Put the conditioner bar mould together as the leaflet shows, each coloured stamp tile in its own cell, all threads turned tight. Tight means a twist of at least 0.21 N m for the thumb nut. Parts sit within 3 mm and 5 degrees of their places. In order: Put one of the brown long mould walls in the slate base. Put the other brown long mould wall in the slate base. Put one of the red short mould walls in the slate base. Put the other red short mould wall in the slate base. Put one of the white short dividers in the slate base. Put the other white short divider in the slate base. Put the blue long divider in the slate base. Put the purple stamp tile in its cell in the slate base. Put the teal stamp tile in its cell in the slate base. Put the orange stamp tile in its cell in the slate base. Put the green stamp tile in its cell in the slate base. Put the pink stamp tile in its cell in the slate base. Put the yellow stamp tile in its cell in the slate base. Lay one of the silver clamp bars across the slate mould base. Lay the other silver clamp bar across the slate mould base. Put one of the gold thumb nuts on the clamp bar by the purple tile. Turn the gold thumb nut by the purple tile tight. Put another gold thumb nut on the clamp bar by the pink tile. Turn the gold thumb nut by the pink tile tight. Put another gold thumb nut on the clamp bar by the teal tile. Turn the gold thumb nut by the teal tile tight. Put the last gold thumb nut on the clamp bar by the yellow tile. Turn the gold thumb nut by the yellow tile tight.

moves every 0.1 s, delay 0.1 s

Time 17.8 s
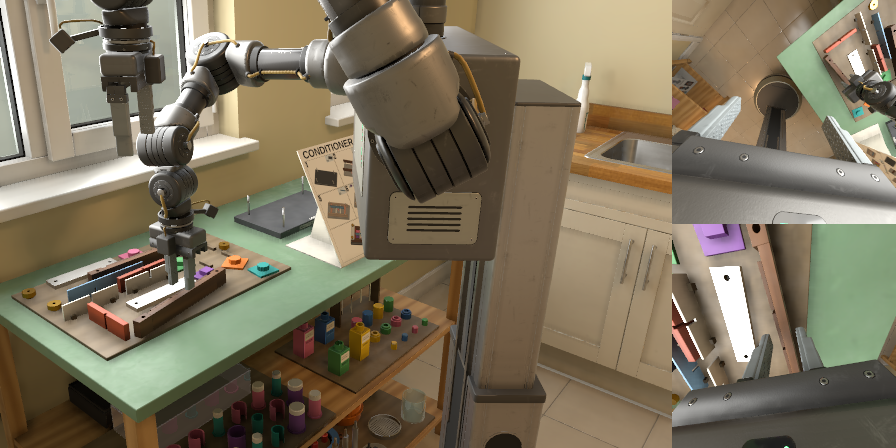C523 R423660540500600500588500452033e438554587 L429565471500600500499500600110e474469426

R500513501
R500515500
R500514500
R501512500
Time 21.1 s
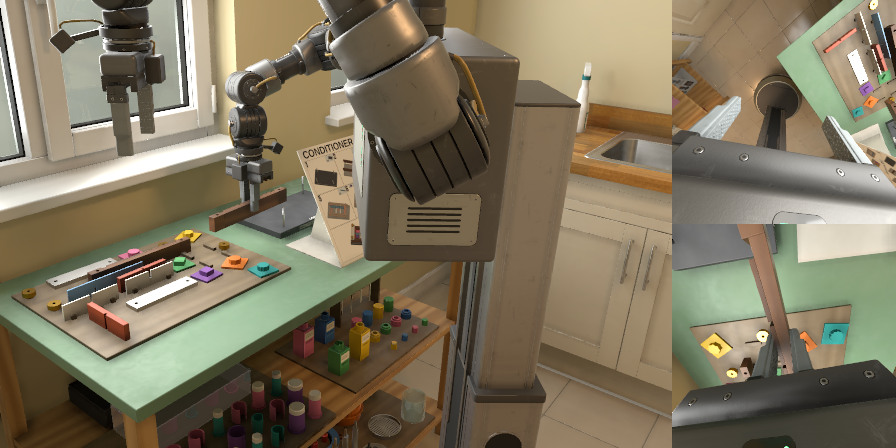C523 R452646617499600499582500443017e502549639 L429565472500600500499500600110e474470426

R532494557501502500500
R535494555501503500500
R538495552501503500500
R542497547501503499500
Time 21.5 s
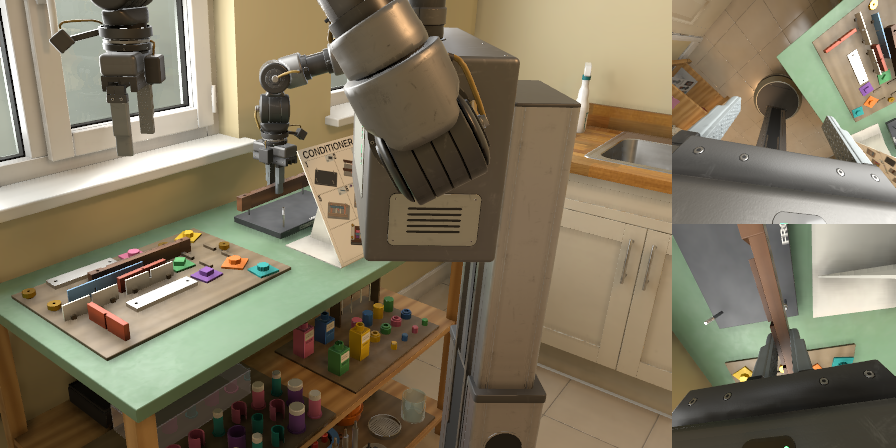C523 R465643643499600499580500440017e522552641 L429565471500600500499500600110e474470426

R542499541e527496498
R535504532501502500500e519491499
R526509523
R513511513
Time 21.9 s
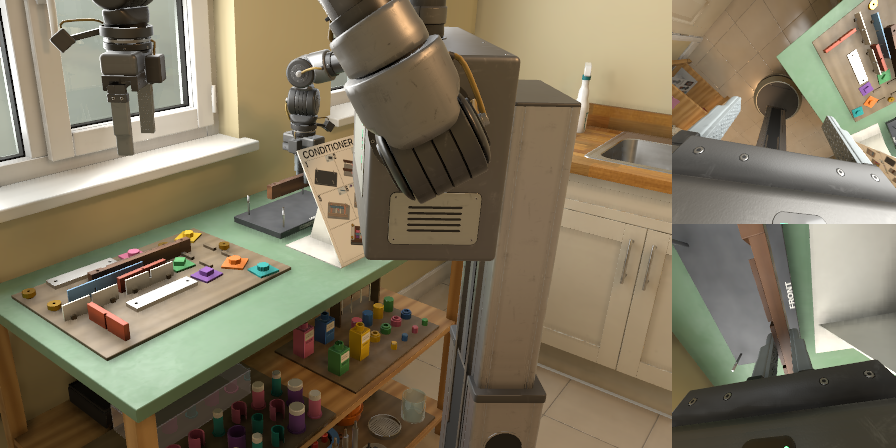C523 R483644662499600499578500438017e534551641 L429565472500600500499500600110e474469426

R505511506
R501507501
hold
hold
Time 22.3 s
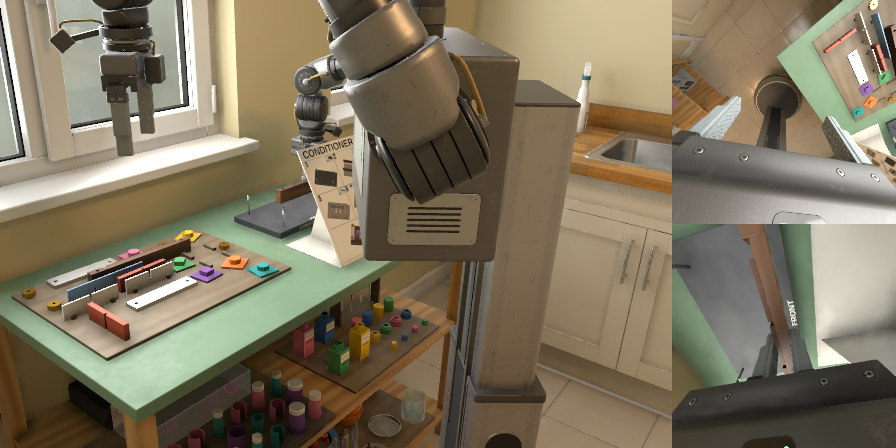C523 R486648666499600500578500437017e535551641 L429565472500600500499500600110e474470426

hold
hold
R500502499500501500500
R500504499500501499500
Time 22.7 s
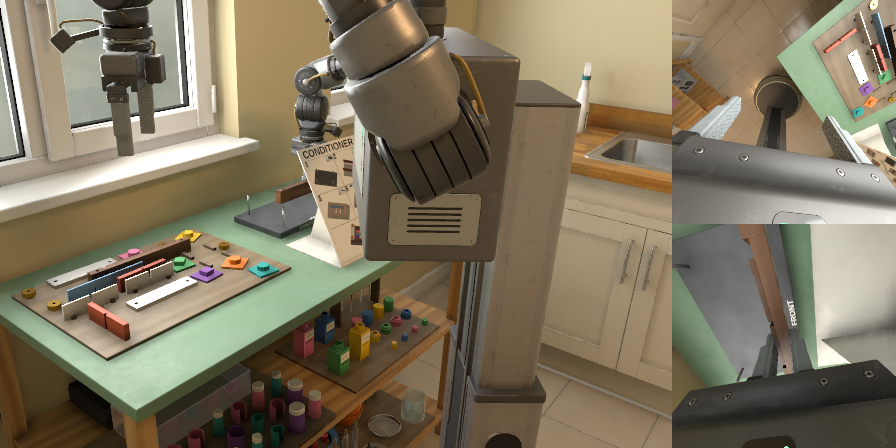C523 R486648666499600500578500437017e535551641 L429565471500600500499500600110e474470426

R500506499
R500507499
R500506499
R500504500
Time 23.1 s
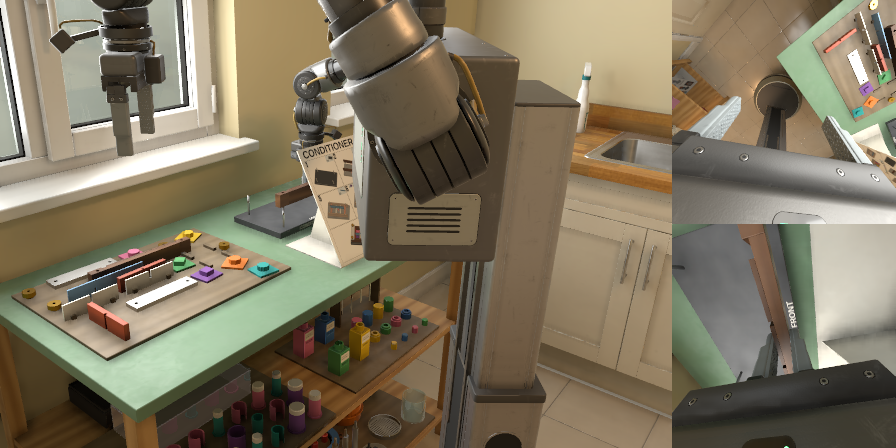C523 R486651666500600500577500437017e533551641 L429565472500600500499500600110e474470426

R500503500
R500503500
hold
hold
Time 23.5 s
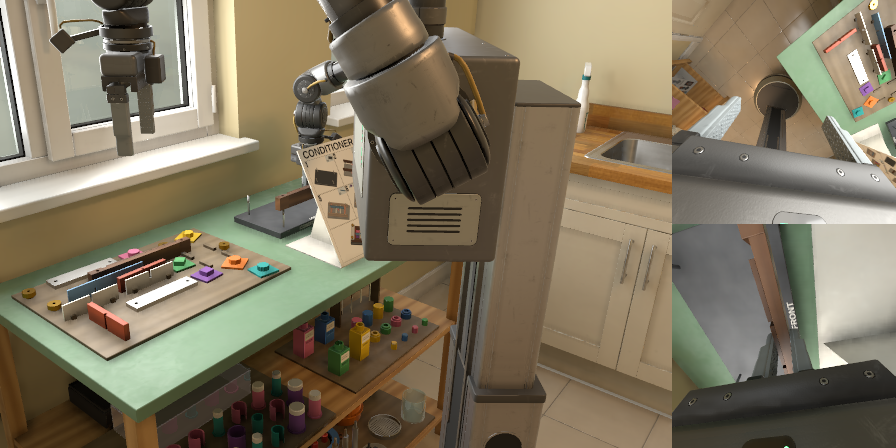C523 R486653666500600500577500437017e532552641 L429565471500600500499500600110e474470426

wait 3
R500499499
hold
hold
R501503499
R501506500500500501500
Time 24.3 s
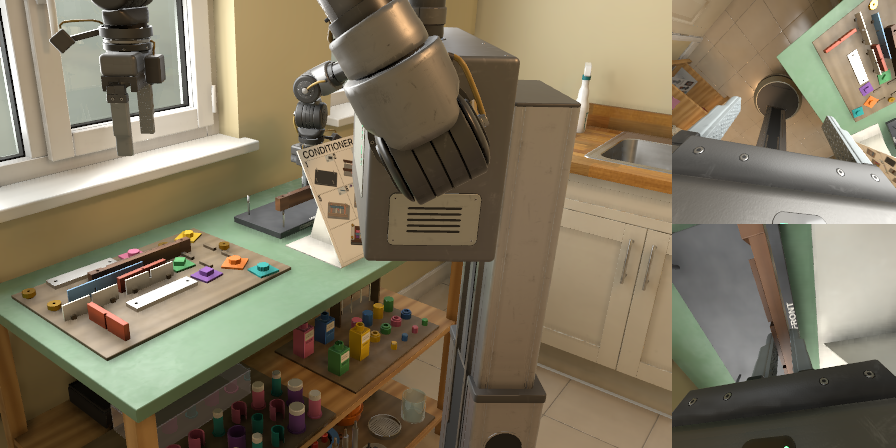C523 R486653666500600500577500437017e532552641 L429565472500600500499500600110e474470426

R501508500
R500508500
R500506500
R500504499
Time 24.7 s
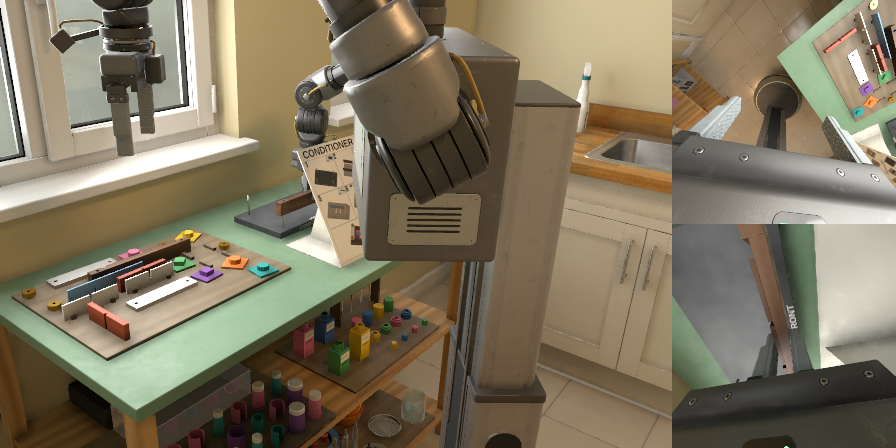C523 R487657666500600500577500437017e531552641 L429565472500600500499500600110e474470426

R500504499
R500503499
hold
R500500500
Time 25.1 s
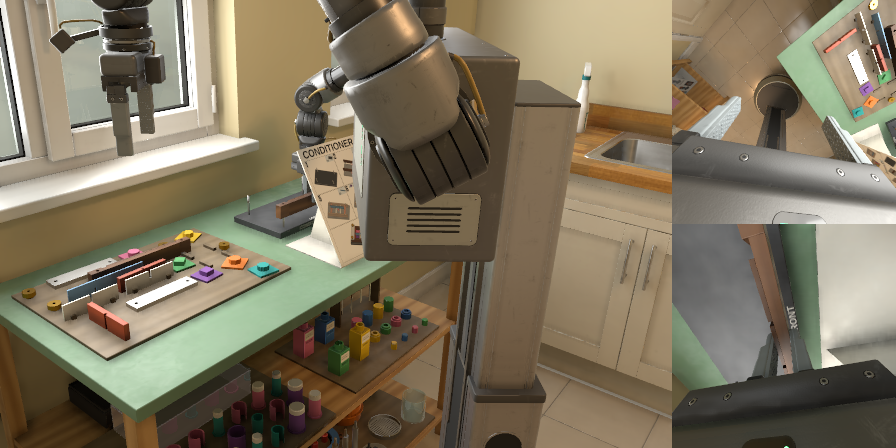C523 R486659666499600500577500437017e530552641 L429565471500600500499500600110e474470426

hold
hold
R500501499
R500504499
R501507500
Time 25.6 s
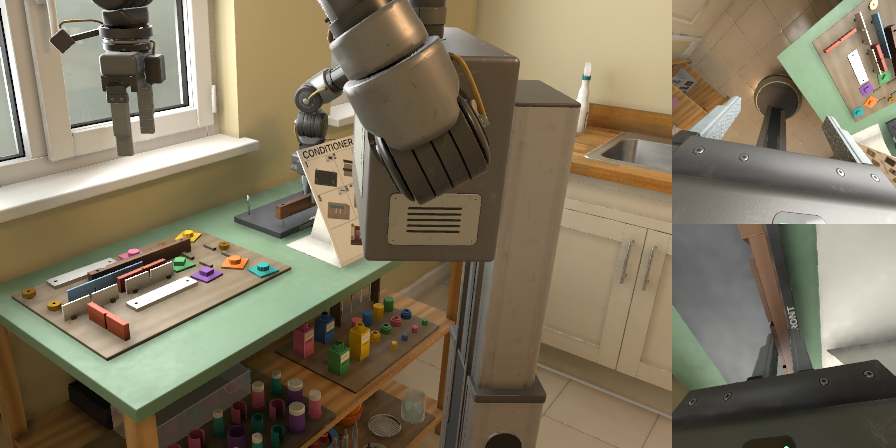C523 R486659666499600500577500437017e530552641 L429565471500600500499500600110e474470426

R500509500
R500512500
R500513499
R501509499
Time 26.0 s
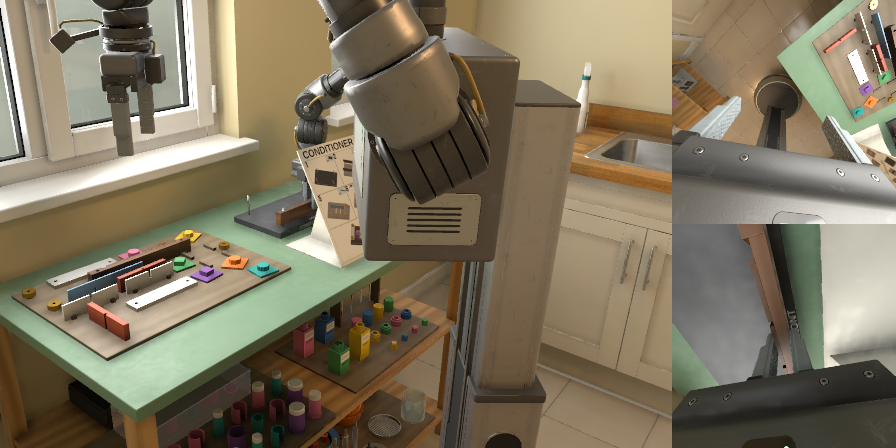C523 R487664666500600500577500437017e527553641 L429565471500600500499500600110e474470426

R501504499
R501501499
R501500498
hold
hold
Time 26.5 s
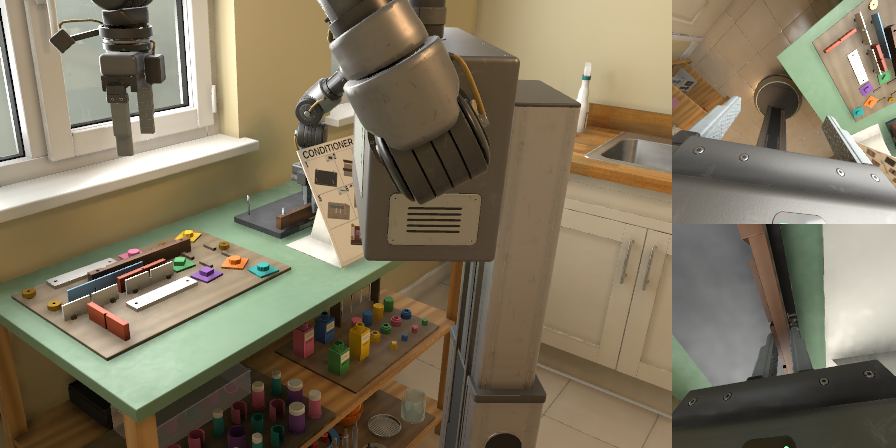C523 R487666666499600500578500437017e525553641 L429565472500600500499500600110e474470426

R501500499500500500510
hold
hold
hold
R500497500
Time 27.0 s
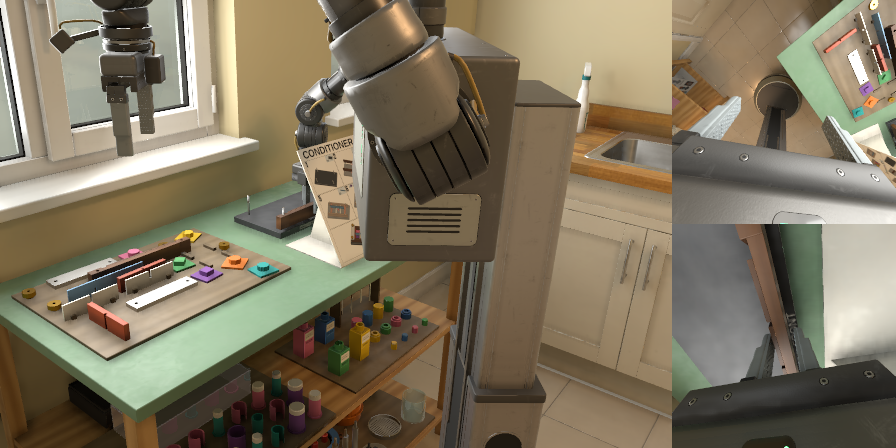C523 R487666665500600500578500437027e525553641 L429565471500600500499500600110e474470426

R500492499
R500485499
R498477499
R492475498
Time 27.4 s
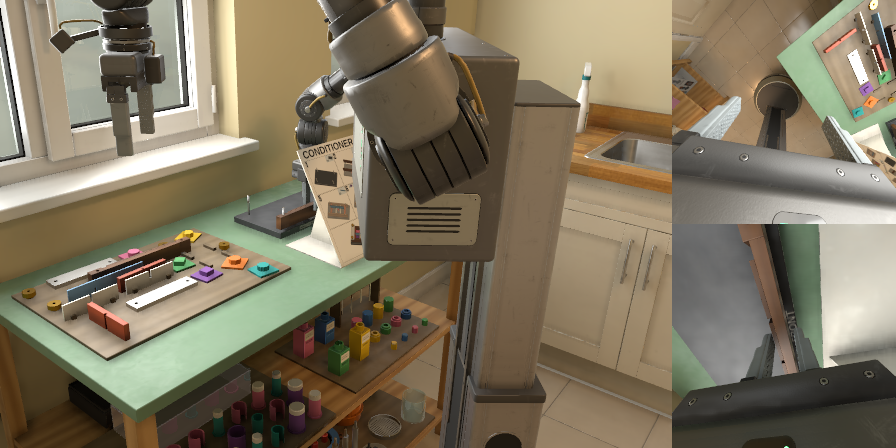C523 R487663665499600500578501437027e528552641 L429565472500600500499500600110e474470426

R480479495
R465487492
R451494489
R444499482500501499505
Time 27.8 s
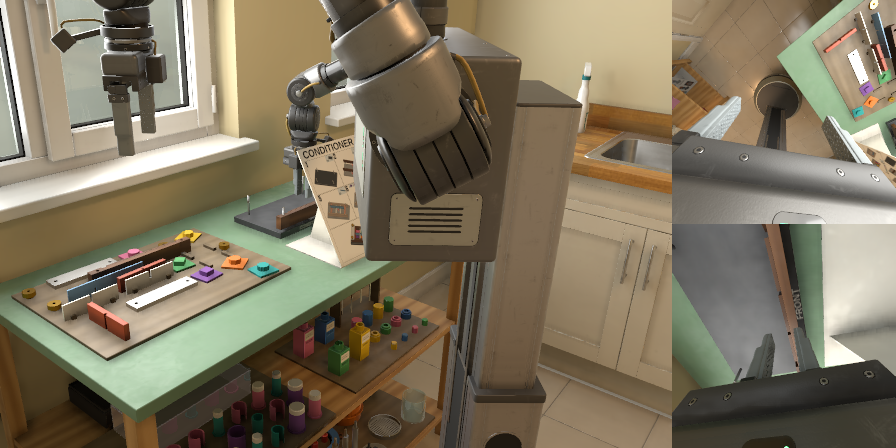C523 R479654663499600500577501437027e526552641 L429565471500600500499500600110e474470426

R444501474
R446501467
R448501462
R450501459
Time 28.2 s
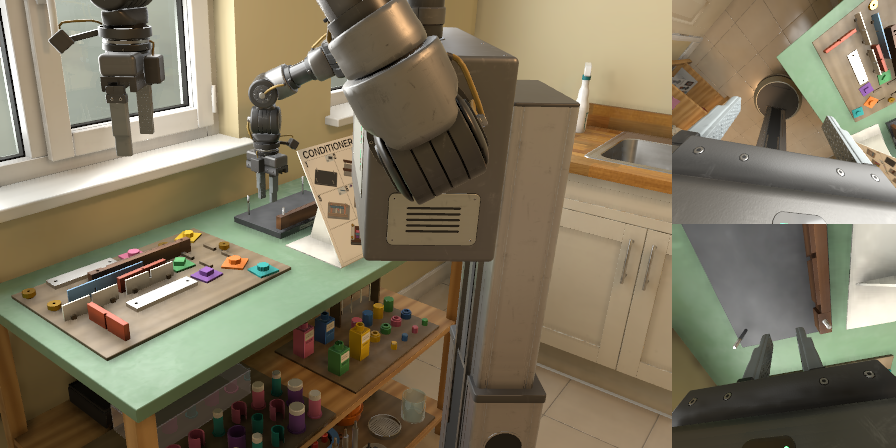C523 R454654652500600500577500436032e506553640 L428565472500600500499500600110e474470426

R451501458
R452502456e455501484
R454502456
R454501455
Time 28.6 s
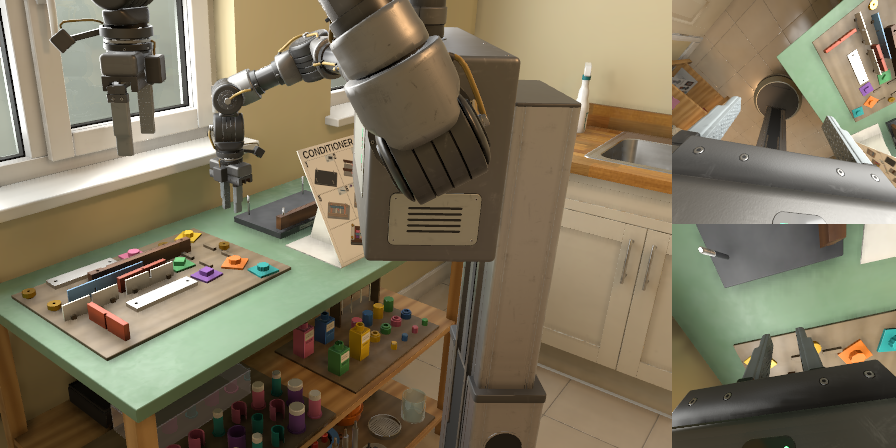C523 R433655633500600500577500436032e486555633 L429565472500600500499500600110e474469426

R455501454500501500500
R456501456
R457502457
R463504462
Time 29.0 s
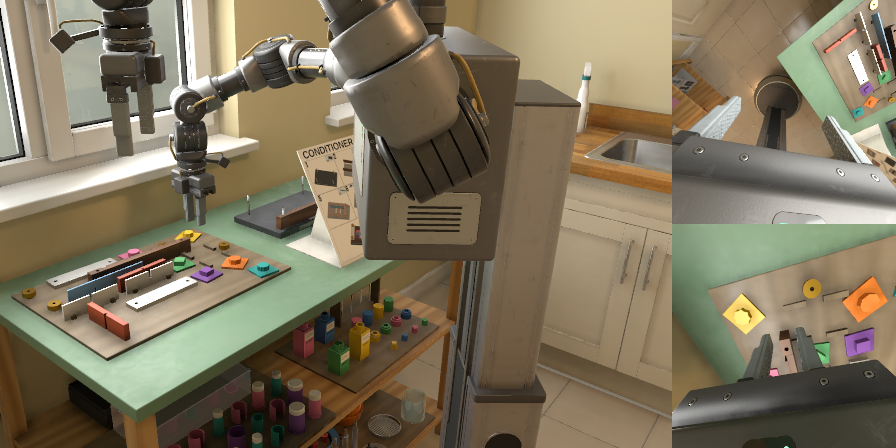C523 R414655612500600500576500435032e467558622 L429565471500600500499500600110e474469426

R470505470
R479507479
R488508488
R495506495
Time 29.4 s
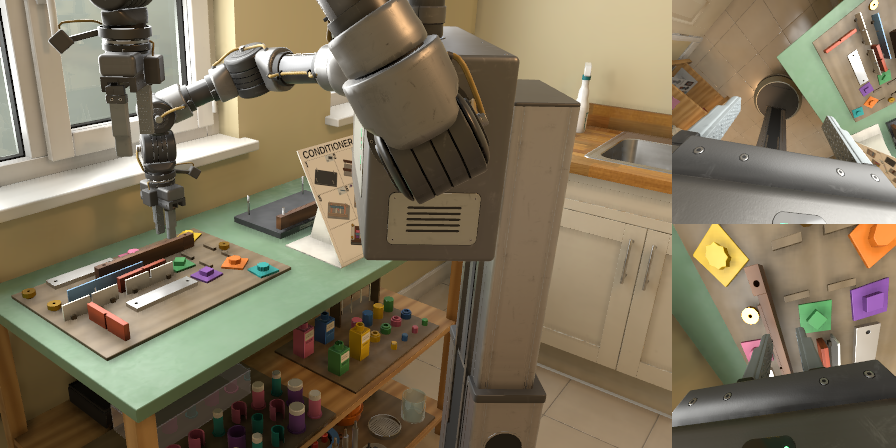C523 R401658598500600500576500435032e454561609 L428565471500600500499500600110e474469426

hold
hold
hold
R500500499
